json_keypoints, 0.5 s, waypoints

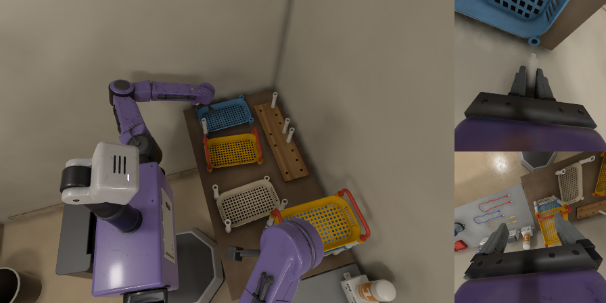R 390 -167 1399, 0 0 -100, 0 100 0, 94. L 245 689 953, -24 56 -79, -92 -38 1, 21. Base. Camera 292 -225 2051, 5 47 -88, 99 -15 -2
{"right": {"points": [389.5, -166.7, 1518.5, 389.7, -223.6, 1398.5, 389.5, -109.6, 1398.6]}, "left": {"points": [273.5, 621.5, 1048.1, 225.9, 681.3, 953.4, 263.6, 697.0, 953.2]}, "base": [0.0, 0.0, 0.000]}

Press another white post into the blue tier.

{"right": {"points": [389.8, -166.8, 1518.4, 390.0, -223.7, 1398.4, 389.8, -109.7, 1398.5]}, "left": {"points": [273.7, 621.9, 1027.7, 235.8, 686.5, 933.4, 254.3, 694.2, 933.4]}}
